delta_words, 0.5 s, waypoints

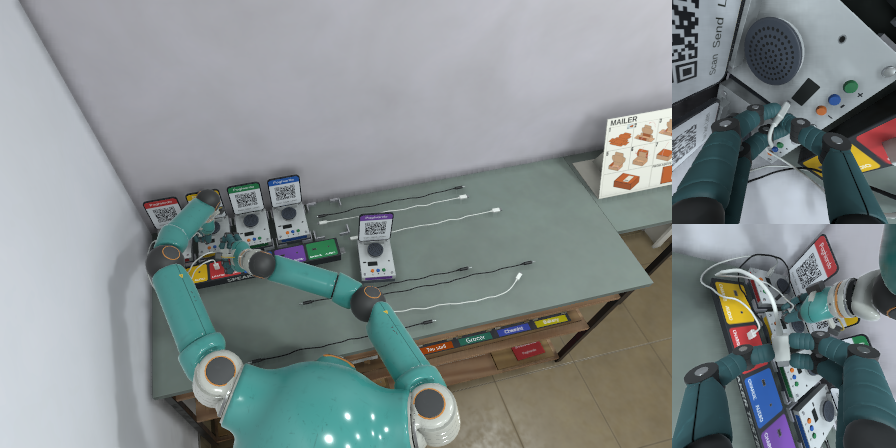R -355 1202 791, -62 55 56, 11 -64 76, 12, tips 0 -17 129, 12 12 131, -12 12 130. L -479 1318 919, -35 94 7, 65 30 -70, 0, tips 0 3 144, 12 -11 147, -12 0 144. Base. Camera 1388, -1 80 59, 100 1 0

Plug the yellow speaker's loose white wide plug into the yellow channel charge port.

R left 1 away 1 close 12t500505498i500496498m500496498 L left 1 down 8 near 2 tipaway 0 open 1t500474482i500527486m500517489 B500500500
